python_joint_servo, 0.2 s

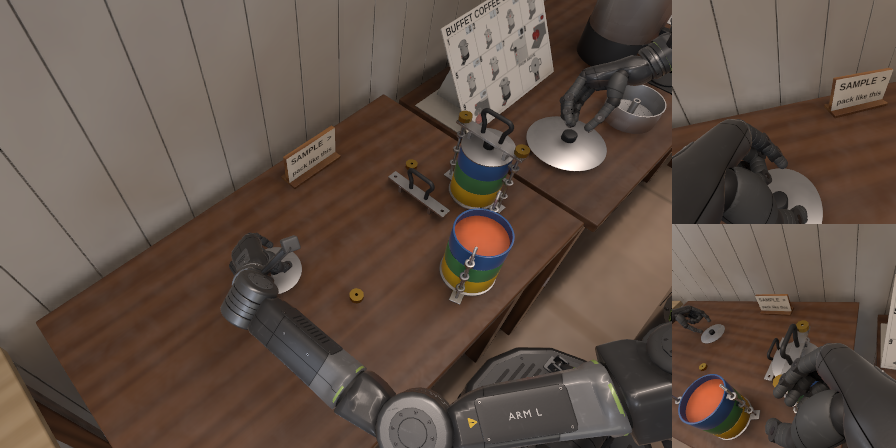R joints 69 74 -41 135 96 -61 78, 359 -138 271, -17 74 -65, 98 7 -17, 20, tips 15 29 124, 21 65 125, 4 64 125, -12 65 121, -27 68 110. L joints 62 50 -46 54 105 -54 -9, 640 377 74, 5 -58 -81, -100 4 -9, 27, tips 15 -18 125, 15 -76 126, 6 -44 75, -10 -40 66, -21 -39 59. Torso joints 247. Base. Camera 181 647 883, 43 -40 -81, -70 -72 -1
right.servo_j([1.199, 1.289, -0.723, 2.363, 1.676, -1.056, 1.363])
right.gripper.move(0.020)
right.move_thumb(0.015, 0.029, 0.124)
right.move_index(0.021, 0.065, 0.125)
right.move_middle(0.004, 0.064, 0.125)
right.move_ring(-0.012, 0.065, 0.121)
right.move_little(-0.027, 0.068, 0.110)
left.servo_j([1.078, 0.878, -0.803, 0.949, 1.831, -0.945, -0.161])
left.gripper.move(0.027)
left.move_thumb(0.015, -0.018, 0.125)
left.move_index(0.015, -0.076, 0.126)
left.move_middle(0.006, -0.044, 0.075)
left.move_ring(-0.010, -0.040, 0.066)
left.move_little(-0.021, -0.039, 0.059)
torso.move(0.247)
base.move(0.000, 0.000, 0.000)

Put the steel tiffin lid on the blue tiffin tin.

right.gripper.move(0.021)
right.move_thumb(0.015, 0.029, 0.125)
left.servo_j([1.082, 0.844, -0.785, 0.859, 1.839, -0.940, -0.236])
left.gripper.move(0.028)
left.move_thumb(0.015, -0.017, 0.125)
left.move_ring(-0.010, -0.041, 0.066)
